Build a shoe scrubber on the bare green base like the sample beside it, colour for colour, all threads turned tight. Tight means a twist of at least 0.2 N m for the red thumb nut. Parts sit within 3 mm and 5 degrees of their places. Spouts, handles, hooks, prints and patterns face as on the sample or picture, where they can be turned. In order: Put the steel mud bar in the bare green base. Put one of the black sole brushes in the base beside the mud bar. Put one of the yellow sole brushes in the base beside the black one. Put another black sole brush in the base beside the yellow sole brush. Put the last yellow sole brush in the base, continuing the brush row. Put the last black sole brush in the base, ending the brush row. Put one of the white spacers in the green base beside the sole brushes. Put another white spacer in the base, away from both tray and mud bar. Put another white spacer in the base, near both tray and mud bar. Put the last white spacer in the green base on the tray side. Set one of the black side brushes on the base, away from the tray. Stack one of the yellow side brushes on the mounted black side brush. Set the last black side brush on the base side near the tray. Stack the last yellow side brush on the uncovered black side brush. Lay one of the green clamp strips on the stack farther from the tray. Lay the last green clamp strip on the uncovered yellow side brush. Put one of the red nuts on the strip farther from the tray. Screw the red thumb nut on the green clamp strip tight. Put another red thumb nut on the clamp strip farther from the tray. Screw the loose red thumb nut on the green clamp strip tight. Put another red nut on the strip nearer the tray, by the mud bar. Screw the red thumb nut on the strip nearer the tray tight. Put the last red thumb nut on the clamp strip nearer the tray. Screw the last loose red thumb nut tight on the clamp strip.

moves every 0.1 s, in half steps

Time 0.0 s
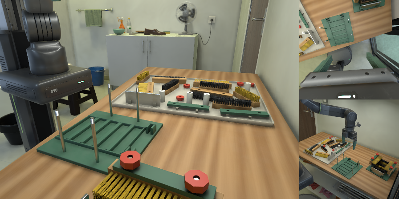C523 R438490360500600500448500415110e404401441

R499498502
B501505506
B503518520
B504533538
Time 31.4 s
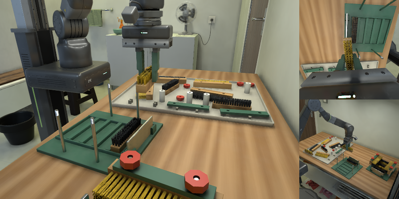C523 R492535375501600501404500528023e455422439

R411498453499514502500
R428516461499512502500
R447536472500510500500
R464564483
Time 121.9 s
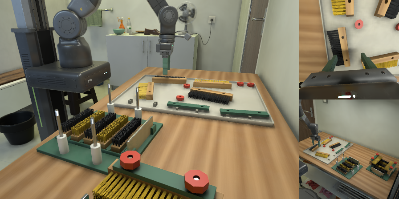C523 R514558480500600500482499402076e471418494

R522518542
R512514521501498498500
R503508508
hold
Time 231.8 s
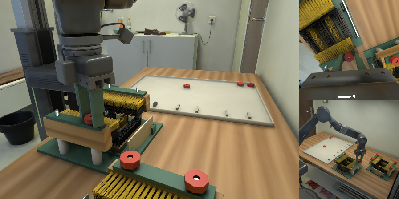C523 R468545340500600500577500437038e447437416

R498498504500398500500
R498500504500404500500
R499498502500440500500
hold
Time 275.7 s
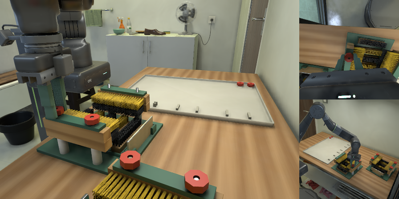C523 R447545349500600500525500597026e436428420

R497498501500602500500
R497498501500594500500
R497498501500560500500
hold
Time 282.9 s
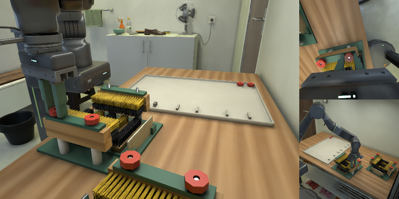C523 R447545349500600500415499552027e436428420

R498498499498602499500
R497498501498602499500
R497498501498604499500
R497498501498604499500
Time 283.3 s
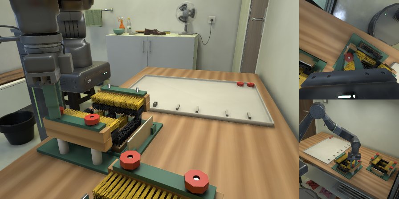C523 R447545349500600501486499599027e436428420

R497498501498602499500
R497498501500602500500
R497498501500604500500
R497498501500596500500
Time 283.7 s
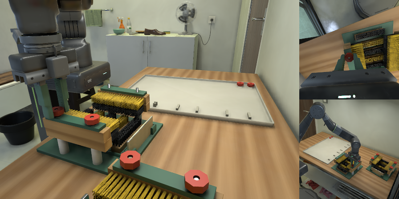C523 R447546349500600500561499580027e436428420

R497498501500558500500
R499498502500520500500
hold
hold
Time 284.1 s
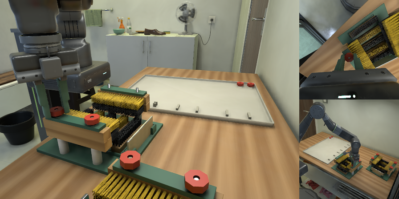C523 R447546349500600500579499561027e436428420

R499498502500500500511
hold
hold
hold
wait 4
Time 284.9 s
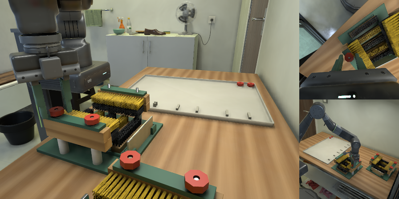C523 R447545349500600500579499561038e436428420

R499498502500456500500
R499498502498412499500
R499500502498398499500
R498498504500398500500
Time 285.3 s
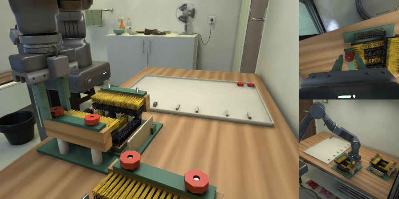C523 R447546349501600500547500588038e436428420

R498498504500398500500
R499498502500398500500
R499500502500398500500
R499500502498404499500
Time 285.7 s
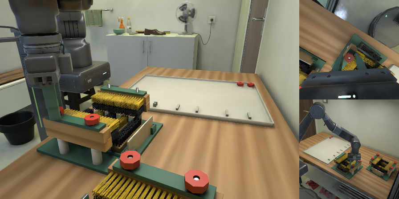C523 R447546349500600501462500592038e436428420

R499498502498440499500
R499496502500480500500
R499498502
R499500502500500500478
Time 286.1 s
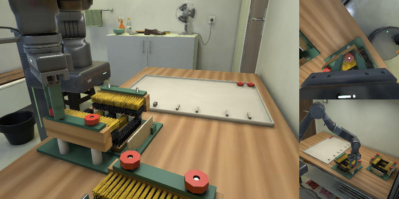C523 R447546349500600500439500579038e436428420

hold
hold
hold
hold
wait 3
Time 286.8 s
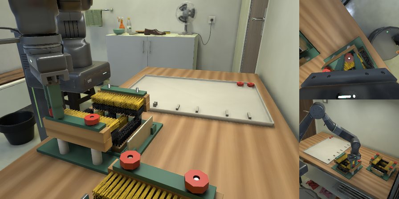C523 R447546349500600500439500579027e436428420

R499498502500534500500
R499498502500568500500
R499498502500580500500
R499498502500580500500
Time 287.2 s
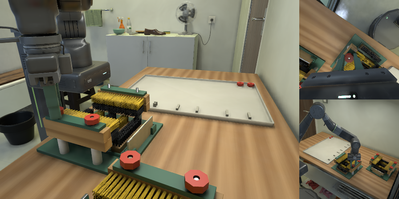C523 R447546349500600500474500597027e436428420

R501498503500580500500
R501498503500576500500
R500498500500548500500
R500498500500518500500
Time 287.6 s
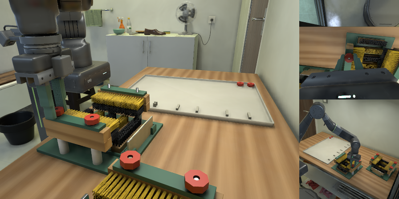C523 R447546349500600500521500598027e436428420

R500498500500506500500
hold
R500498500500510500500
R500498500500548500500
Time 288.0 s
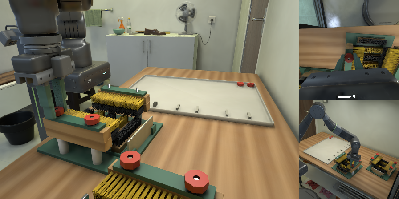C523 R447546349500600500525500597027e436428420

R500498500500582500500
R500498500500562500500
hold
hold
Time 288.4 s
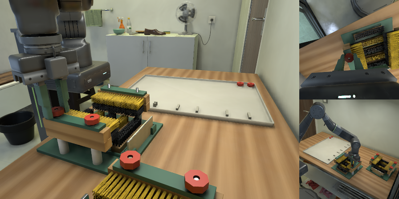C523 R447546349500600501559500581027e436428420

hold
R500498500498506499511
hold
hold
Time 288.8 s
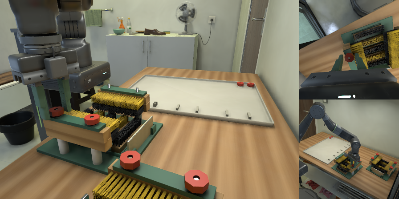C523 R447546349500600500560500580038e436428420

R499498502500504500500
hold
hold
R499488502
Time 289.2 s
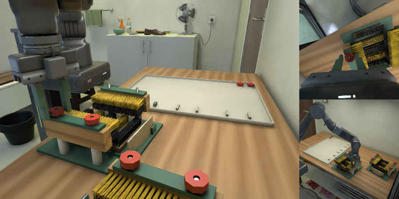C523 R447546349500600500561500579038e436428420

R501474503
R506460507500496500500
R515456516500490500500
R528470525498482499500
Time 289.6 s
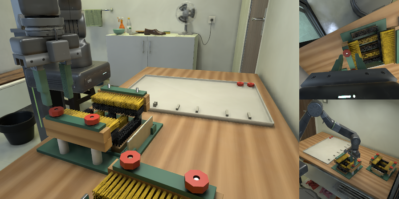C523 R448538350500600500558500581038e436424424

R542486533498474499496
R552496540500468500500
R555498544501464498500
R555500544501464498500
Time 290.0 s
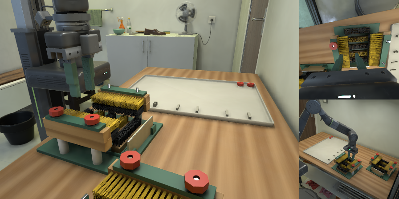C523 R461537359501600500535500594035e440422429

R555500544498464499500
R556498545498464499500
R556498545499464497500
R555498544501466498500
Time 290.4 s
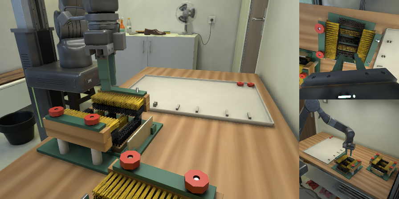C523 R473537368502600499508501600034e445420435

R554500545500466500500
R555500546498464499500
R556498545498464499500
R555498544499466497500
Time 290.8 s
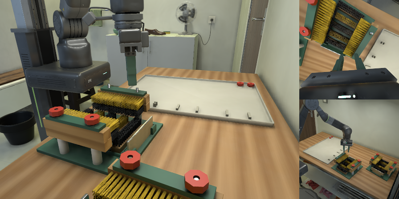C523 R484537377502600499484501599034e451419441

R555498544499466497500
R555500544498464499500
R555504544500464500500
R555506544500464500500
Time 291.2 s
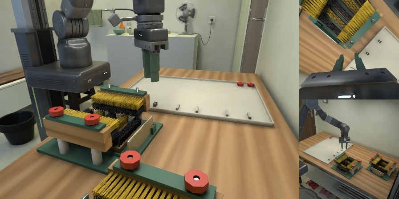C523 R499538387503600499455502589034e456419446

R555508544498464499500
R554510545498466499500
R554512545499466497500
R556512545499464497500
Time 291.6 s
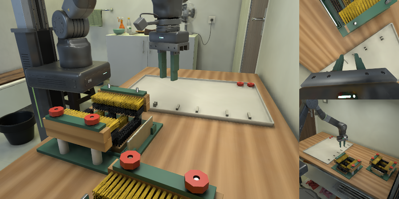C523 R511541397504600499432503574034e462421450

R557510543498464499500
R555510544498466499500
R555510544498466499500
R555510544498464499500
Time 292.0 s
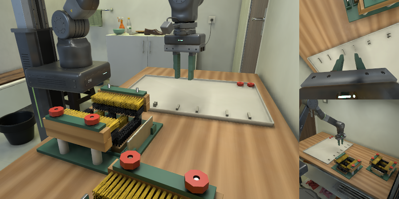C523 R524543406504600498415504552034e469423454

R555510544498464499500
R555512544498464499500
R555512544498464499500
R555510544498466499500
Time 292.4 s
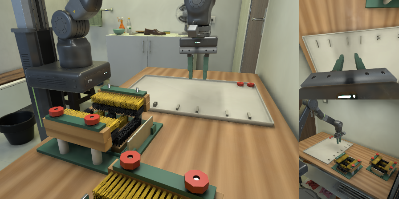C523 R536546416505600498404505527034e476427459

R555510544498466499500
R555510544498464499500
R555512542498464499500
R555512542497466496500
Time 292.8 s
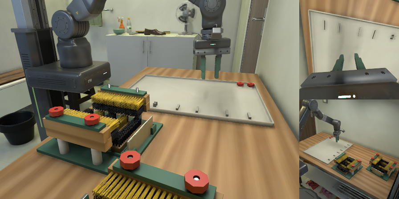C523 R549549425505600498400505500034e483432464

R555512544496466498500
R555510544498464499500
R555510542498464499500
R555510542498464499500
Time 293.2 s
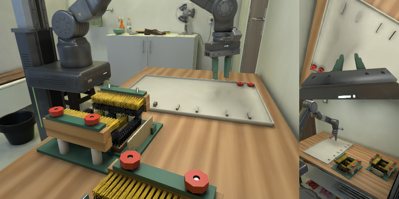C523 R561552434507600498404506473034e490438469

R555512544498466499500
R553512543496466498500
R555510542496464498500
R555510542496464498500
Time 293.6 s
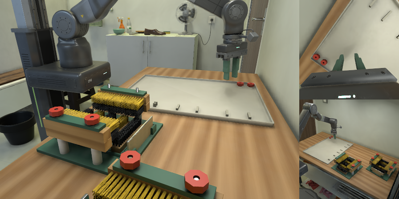C523 R574555444508600497415505448034e496445474

R555510542497464501500
R554510541497466501500
R553512543496466498500
R553510543496464498500
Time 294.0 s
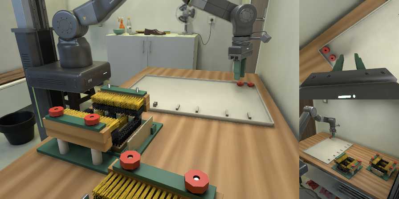C523 R586557453508600497432503427034e503454479

R555510542498464499500
R555512542498466499500
R554512541496466498500
R546510538496468498500
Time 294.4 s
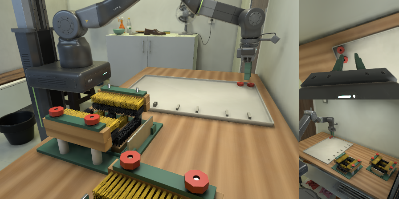C523 R599560462509600497454501411034e509466484

R538510531498474499500
R526508519498482499500
R516506512498490499500
R506502505500496500500
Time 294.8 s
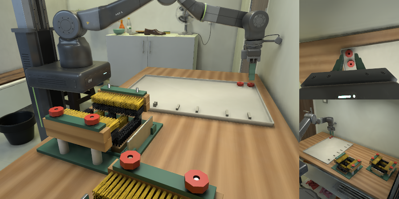C523 R605562467509599496465500406034e512475487

hold
hold
hold
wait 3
R496498498
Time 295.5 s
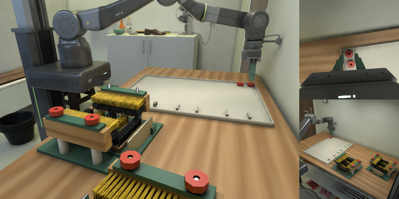C523 R605562466509600497465500406034e512476487

hold
hold
hold
R499506497
R500514496500502500500
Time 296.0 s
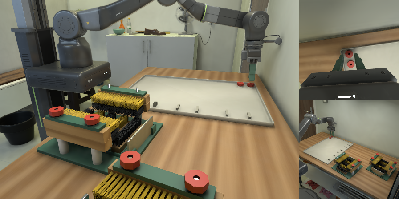C523 R605563466509600497465500406034e512476487

R499524497
R498528499
R498526499
R498516499
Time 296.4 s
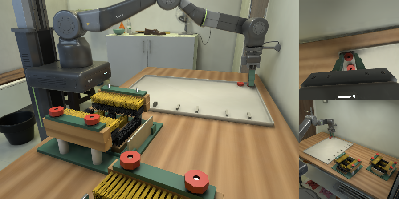C523 R605569466509600497464500407034e514480487

R498506499
hold
R497498501500500500481
hold
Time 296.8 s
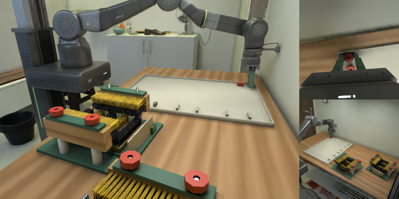C523 R605570466509600497464500407034e514481487

hold
hold
hold
hold
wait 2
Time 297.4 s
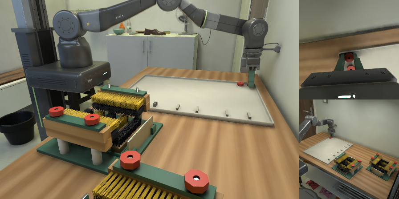C523 R605570466509600497464500407026e514481487

R496486498
R496472498
R490456493
R478448485500494500500
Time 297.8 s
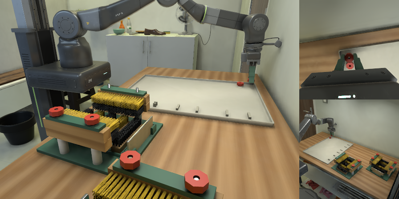C523 R603563465509600497465500406026e513477486

R453456469500486500500
R431470454500478500500
R417478443500474500500
R412478438500474500500
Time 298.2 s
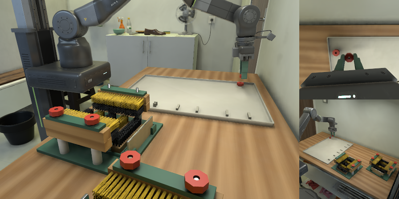C523 R588557454510599498481500402026e505458481

R410478437500474500500
R409480439499472502500
R409480439499472502500
R412480438500472500500
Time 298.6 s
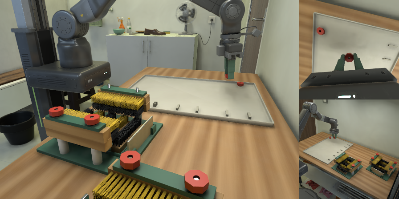C523 R569553441510599500503500400026e495442473

R412478438500472500500
R411478440499472502500
R411480440499472502500
R411480440500472500500
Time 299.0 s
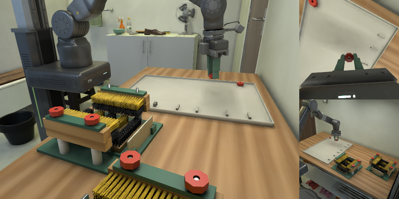C523 R549549427510599502524500403026e484432465

R409480439500474500500
R409480439499474502500
R411480440499472502500
R413478441500472500500
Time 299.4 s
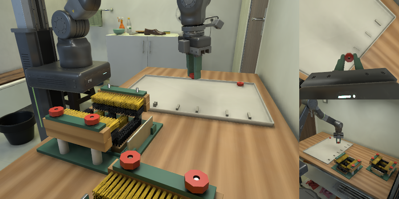C523 R532545415509599504541500409026e473425458

R411478440500472500500
R409480439499472502500
R411480440499472502500
R411480440500472500500
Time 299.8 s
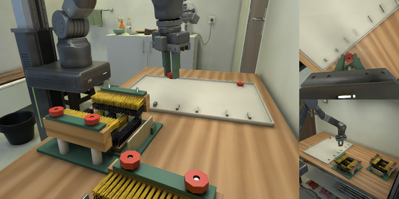C523 R510540400508599507562500422026e462420451

R411480440500472500500
R412482443499472502500
R421486447497476501500
R433494455498480499500
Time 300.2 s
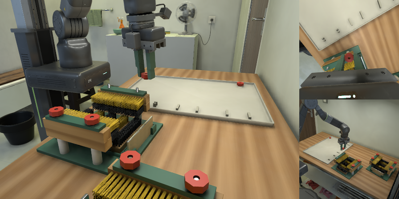C523 R492537387507599508576500435026e453418445

R456504472500486500500
R477512487499492502500
R491508496
R497502501
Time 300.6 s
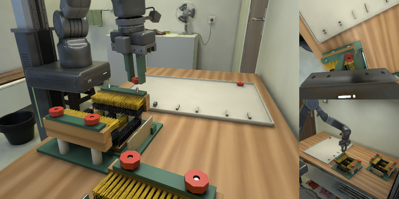C523 R487539384506600508580500439026e451419441

hold
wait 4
R500498504
hold
hold
